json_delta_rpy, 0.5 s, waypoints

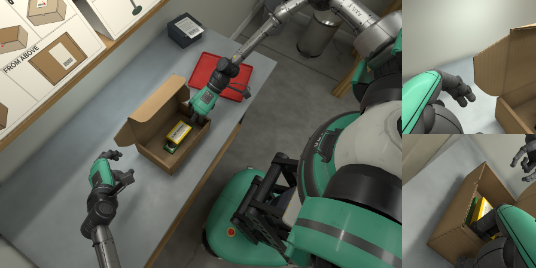R 443 -55 38, 18 17 -97, 0 99 17, 3, tips 15 31 124, 25 49 125, 5 50 124, -10 44 56, -22 41 52. L 515 244 133, 0 -55 -83, -98 18 -12, 45, tips 15 -17 124, 24 -77 126, 6 -77 125, -10 -40 66, -21 -39 59. Base. Camera 227 320 814, 20 -38 -90, -83 -55 5

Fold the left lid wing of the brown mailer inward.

{"right": {"position": {"x": -1.5, "y": -1.9, "z": -12.0}, "rotation": {"roll": 0.5, "pitch": 0.7, "yaw": -0.2}, "grip": 0.00, "thumb": {"thumb_x": 4.4, "thumb_y": 35.5, "thumb_z": -16.7}, "index": {"index_x": -5.7, "index_y": -14.5, "index_z": -7.2}, "middle": {"middle_x": 0.5, "middle_y": -13.0, "middle_z": -7.6}, "ring": {"ring_x": 0.1, "ring_y": -1.1, "ring_z": -0.6}, "little": {"little_x": 0.8, "little_y": -0.7, "little_z": 0.6}}, "left": {"position": {"x": 26.1, "y": 15.9, "z": 3.6}, "rotation": {"roll": -7.0, "pitch": 8.1, "yaw": 16.5}, "thumb": {"thumb_x": 0.1, "thumb_y": 0.2, "thumb_z": 0.0}, "index": {"index_x": 0.0, "index_y": -0.1, "index_z": 0.0}, "middle": {"middle_x": 0.0, "middle_y": -0.1, "middle_z": 0.0}, "ring": {"ring_x": 0.0, "ring_y": 0.0, "ring_z": -0.3}, "little": {"little_x": -0.6, "little_y": -0.1, "little_z": -0.6}}}
